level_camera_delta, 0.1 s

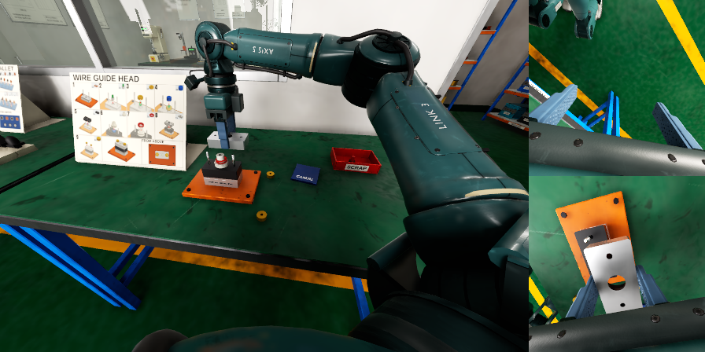R -96 207 441, 0 100 1, 15 -1 99, 52. L -452 104 -61, 0 100 0, -88 0 -47, 110. Base. Head -28 37. Camera 344, 0 60 80, 100 0 0

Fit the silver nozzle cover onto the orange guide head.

R483499478500500501490 L500500500 B500500500
